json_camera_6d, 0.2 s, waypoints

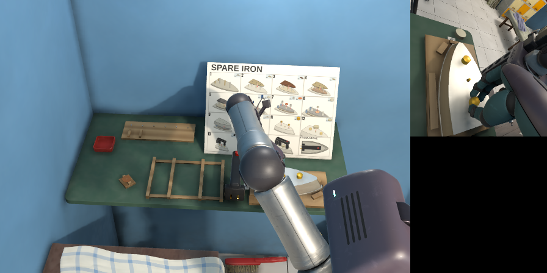R 196 108 1505, 1 74 67, 78 42 -47, 11, tips 15 32 124, 24 58 125, 6 59 125, -10 41 65, -21 39 59. Base. Camera 2014, 0 -74 -67
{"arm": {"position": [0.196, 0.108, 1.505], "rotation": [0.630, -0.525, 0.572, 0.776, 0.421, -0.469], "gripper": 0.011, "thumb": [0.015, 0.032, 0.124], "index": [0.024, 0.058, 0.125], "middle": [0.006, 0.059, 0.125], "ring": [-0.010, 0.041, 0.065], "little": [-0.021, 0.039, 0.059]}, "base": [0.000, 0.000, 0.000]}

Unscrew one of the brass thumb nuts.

{"arm": {"position": [0.196, 0.108, 1.505], "rotation": [0.252, -0.656, 0.712, 0.968, 0.171, -0.185], "gripper": 0.000, "thumb": [0.016, 0.046, 0.120], "index": [0.022, 0.051, 0.123], "middle": [0.005, 0.054, 0.123], "ring": [-0.010, 0.041, 0.063], "little": [-0.020, 0.039, 0.057]}, "base": [0.000, 0.000, 0.000]}
